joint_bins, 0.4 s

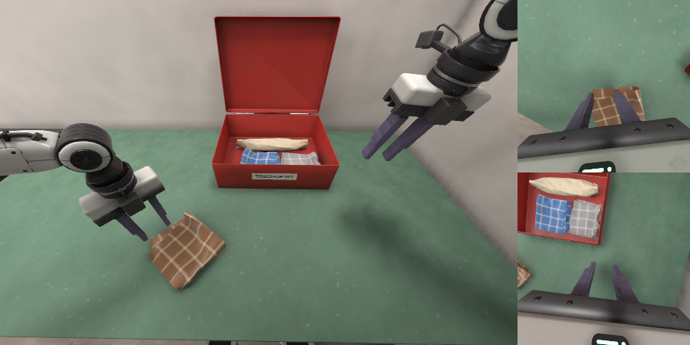R joints 113 59 -95 104 102 -90 -134, 474 -275 1013, 17 10 -98, 0 -99 -10, 40. L joints 112 61 -123 122 93 -74 -77, 375 271 845, -1 0 -100, 71 -71 0, 48. Torso joints 310. Base. Head 0 46. Camera 151 0 1281, 70 0 -72, 0 -100 0

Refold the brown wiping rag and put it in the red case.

128 128 128 128 128 128 128 79 126 128 128 128 126 130 125 96 128 128 128 128 128 128
